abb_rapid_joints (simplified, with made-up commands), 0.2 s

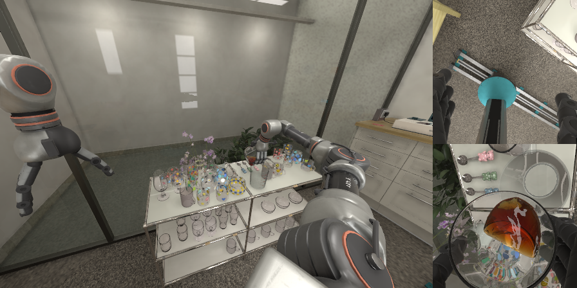R joints 122 96 -114 66 -94 71 3, 457 -813 914, 38 -18 -91, -75 51 -42, 95, tips 0 -58 145, 23 53 146, 0 54 146, -23 53 147. L joints 116 2 -94 56 -67 102 -34, 557 -43 1118, 0 0 -100, 0 -100 0, 126, tips 0 76 145, 23 -74 147, 0 -74 147, -23 -74 147. Torso joints 593. Base. Camera 111 -69 1356, 60 -68 -42, -75 -66 0
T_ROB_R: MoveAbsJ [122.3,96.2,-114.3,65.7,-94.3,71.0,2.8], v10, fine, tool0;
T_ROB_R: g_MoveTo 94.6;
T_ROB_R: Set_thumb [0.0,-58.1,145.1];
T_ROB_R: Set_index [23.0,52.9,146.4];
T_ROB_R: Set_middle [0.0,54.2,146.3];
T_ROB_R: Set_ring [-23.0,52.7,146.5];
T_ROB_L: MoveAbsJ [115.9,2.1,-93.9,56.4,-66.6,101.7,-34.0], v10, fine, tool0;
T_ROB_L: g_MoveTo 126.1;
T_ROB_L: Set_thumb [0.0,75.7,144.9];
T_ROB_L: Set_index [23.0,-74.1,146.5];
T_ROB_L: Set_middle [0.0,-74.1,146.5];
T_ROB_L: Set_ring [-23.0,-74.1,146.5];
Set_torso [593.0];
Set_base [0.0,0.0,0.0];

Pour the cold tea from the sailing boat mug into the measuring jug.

T_ROB_R: MoveAbsJ [122.8,98.0,-114.6,65.1,-90.2,68.8,0.7], v40, fine, tool0;
T_ROB_R: g_MoveTo 79.5;
T_ROB_R: Set_thumb [0.0,-21.5,141.9];
T_ROB_R: Set_index [23.0,31.9,145.6];
T_ROB_R: Set_middle [0.0,31.8,145.5];
T_ROB_R: Set_ring [-23.0,31.4,145.7];
T_ROB_L: MoveAbsJ [115.9,2.1,-93.9,56.6,-66.6,101.7,-33.9], v10, fine, tool0;
Set_base [0.1,0.1,0.0];
